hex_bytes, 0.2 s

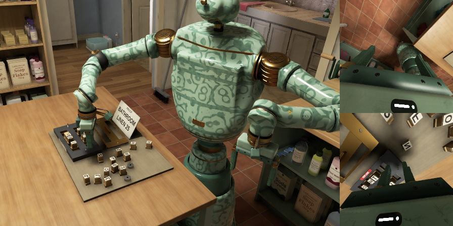R -289 721 1025, 0 100 1, 8 1 -100, 32. L 281 617 741, 0 100 0, -83 0 56, 110. Base. Camera 799, 2 49 87, 100 -4 0

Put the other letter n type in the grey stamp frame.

94594A8278067FF51AB63800800800800800800000800800800
